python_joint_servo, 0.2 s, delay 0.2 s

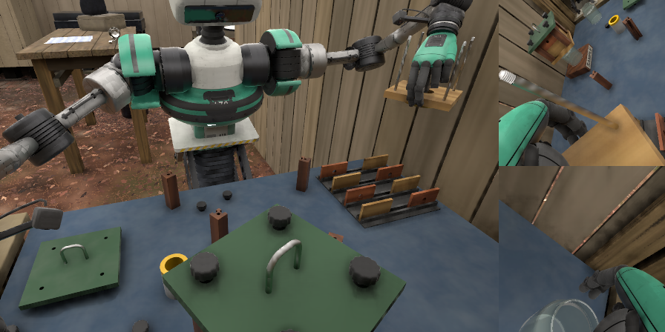R joints 78 45 -46 59 59 -66 5, 702 -399 110, 0 0 -100, 100 0 0, 90, tips 15 -6 124, 23 99 126, 6 99 125, -10 40 66, -22 39 60. L joints 109 94 -68 104 118 -87 -43, 421 403 295, 13 7 -99, -54 84 -1, 43, tips 16 -15 124, 24 -73 125, 7 -73 125, -11 -43 56, -22 -42 51. Torso joints 195. Base. Camera 945 -174 513, -82 26 -51, 30 95 0
right.servo_j([1.355, 0.792, -0.808, 1.037, 1.035, -1.159, 0.082])
right.gripper.move(0.090)
right.move_thumb(0.015, -0.006, 0.124)
right.move_index(0.023, 0.099, 0.126)
right.move_middle(0.006, 0.099, 0.125)
right.move_ring(-0.010, 0.040, 0.066)
right.move_little(-0.022, 0.039, 0.060)
left.servo_j([1.910, 1.632, -1.185, 1.810, 2.058, -1.523, -0.752])
left.gripper.move(0.043)
left.move_thumb(0.016, -0.015, 0.124)
left.move_index(0.024, -0.073, 0.125)
left.move_middle(0.007, -0.073, 0.125)
left.move_ring(-0.011, -0.043, 0.056)
left.move_little(-0.022, -0.042, 0.051)
torso.move(0.195)
base.move(0.000, 0.000, 0.000)

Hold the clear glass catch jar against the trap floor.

right.servo_j([1.338, 0.793, -0.806, 1.036, 1.034, -1.143, 0.081])
right.move_thumb(0.015, -0.005, 0.125)
right.move_index(0.024, 0.099, 0.125)
right.move_ring(-0.010, 0.041, 0.066)
right.move_little(-0.021, 0.039, 0.060)
left.servo_j([1.912, 1.629, -1.182, 1.809, 2.055, -1.529, -0.748])
left.gripper.move(0.028)
left.move_thumb(0.018, -0.051, 0.114)
left.move_index(0.021, -0.055, 0.120)
left.move_middle(0.006, -0.056, 0.120)
left.move_ring(-0.011, -0.043, 0.055)
